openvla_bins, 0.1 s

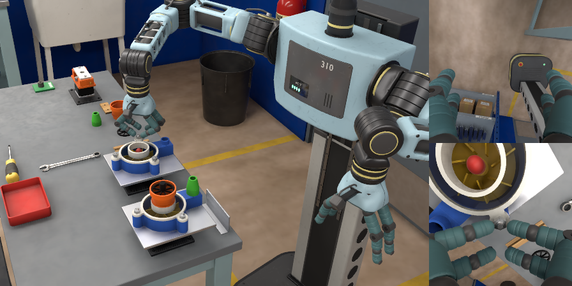R -205 -20 1385, -3 84 54, -97 -15 18, 13, tips 19 -14 109, 19 15 109, -19 13 108, -19 -13 108. L 261 167 930, -3 84 54, -64 -43 63, 112, tips 19 66 131, 19 -66 131, -19 -66 131, -19 66 131. Base. Camera 1682, 3 -84 -54

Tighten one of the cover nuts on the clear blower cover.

125 129 127 129 92 105 29 128 128 128 128 128 128 128 128 128 128 128 128 128 128 128 128 128 128 255 128 128 128 128 128 128 128 128 128 128 128 128 128 128 128
